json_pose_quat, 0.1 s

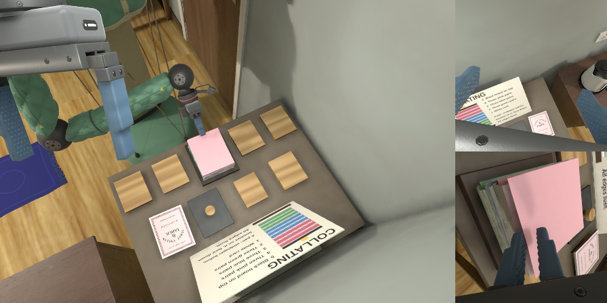R 536 42 901, 68 -17 -71, 69 -18 71, 14. L 760 -241 1591, 62 -38 -69, -67 -71 -21, 110. Base. Camera 946 -195 1859, -28 25 -93, 64 77 2
{"right": {"position": [0.536, 0.042, 0.901], "rotation": [0.300, 0.731, 0.566, 0.236], "gripper": 0.014}, "left": {"position": [0.760, -0.241, 1.591], "rotation": [0.049, 0.838, -0.377, 0.392], "gripper": 0.110}, "base": [0.000, 0.000, 0.000]}

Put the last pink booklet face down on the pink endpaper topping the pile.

{"right": {"position": [0.528, 0.044, 0.902]}}
